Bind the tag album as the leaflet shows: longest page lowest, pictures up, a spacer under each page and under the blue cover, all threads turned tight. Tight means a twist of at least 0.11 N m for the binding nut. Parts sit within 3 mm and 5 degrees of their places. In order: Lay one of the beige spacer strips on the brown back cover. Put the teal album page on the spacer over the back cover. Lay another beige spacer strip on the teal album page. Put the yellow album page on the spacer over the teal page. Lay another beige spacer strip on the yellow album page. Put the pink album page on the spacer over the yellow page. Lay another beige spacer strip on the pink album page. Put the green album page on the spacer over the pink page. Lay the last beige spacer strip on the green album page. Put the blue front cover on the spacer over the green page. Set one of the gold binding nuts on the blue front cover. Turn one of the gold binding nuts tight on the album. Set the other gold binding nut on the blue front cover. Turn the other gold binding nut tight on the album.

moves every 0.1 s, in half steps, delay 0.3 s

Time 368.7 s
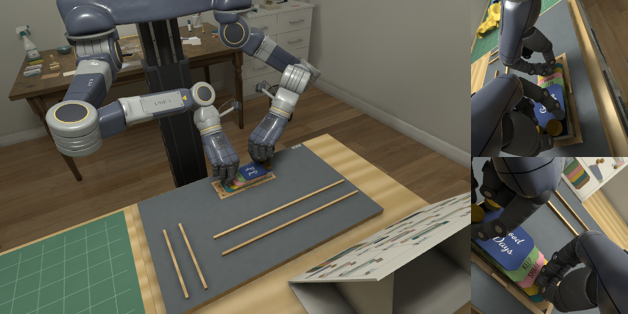C538 R488630391491599495556501417000t514541624i523548624m506549625r490543558l479541552e415569369 L514625406500600499574501567004t500466624i529441626m507455569r490459562l479459555e559598491

Lt499499500i501500500m500501502r500500502l500500502
Lt504501500i496498499m499501504r500501503
Lm499501504r500501503
Lr500500502l500500501
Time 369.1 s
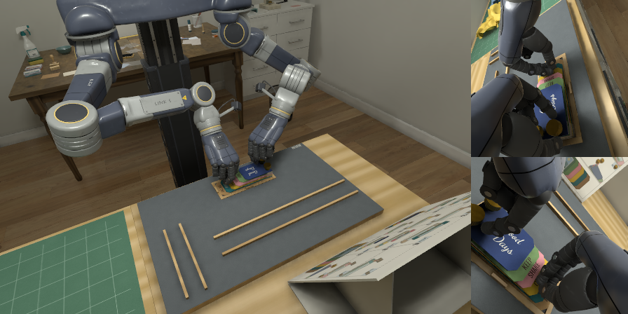C538 R488630391491599495556501417000t514541624i523548624m506549625r490543558l479541552e415569369 L514625406500600499574501567013t511473624i520435626m507455569r490459562l479459555e559598491

Lt502494500i498503500r500500501l500502503
L497500499502498499500
Li499504500
L498500501502500499500t500500499i500504500
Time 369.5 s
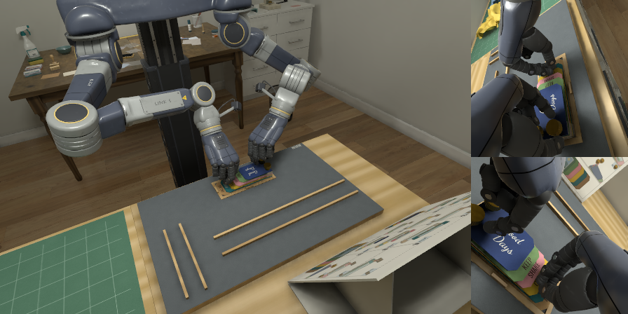C538 R488630391491599495556501417000t514541624i523548624m506549625r490543558l479541552e415569369 L514625406500600499574501567014t514473624i517433625m506456574r490460565l478459557e559598491

Lt500500499i500505500l501500500
Lt501493498i501505498
L497500499500504500500t502480494i502516494m500500498r500499498l501500498
L498500501500512500500t504469488i505526488m500500497r500500497l501500497
